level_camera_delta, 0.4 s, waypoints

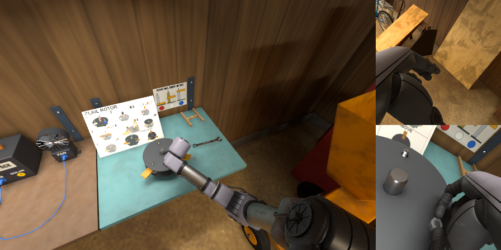R -57 728 503, -1 100 -1, -8 1 100, 4, tips 15 32 108, 22 59 109, 5 44 64, -12 42 57, -28 40 52. L -563 332 -273, -82 57 3, 3 0 100, 96, tips 15 12 123, 26 -105 124, 5 -106 125, -16 -106 122, -40 -102 103. Base. Head -58 45. Camera 854, 0 71 71, 100 0 0

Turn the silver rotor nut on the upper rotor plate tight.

R500502498501602498496t502504498i500496498m500501499r500501498l500500499 L500500500500500500500t500500500i500500500m500500500 B500500500
